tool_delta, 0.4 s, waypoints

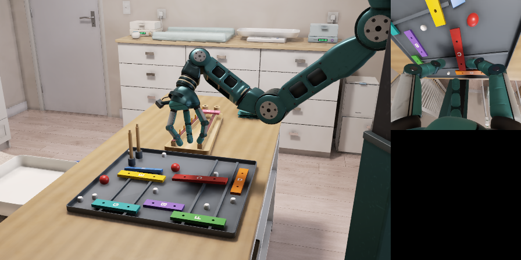R -18 451 1107, 13 95 -29, 86 3 51, 49, tips 0 -33 152, 28 16 152, -28 16 152. Base. Camera 1366, 0 35 93, 100 0 0

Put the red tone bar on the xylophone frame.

R484519588453479486499t500501500i499500500m500500500 B500500500
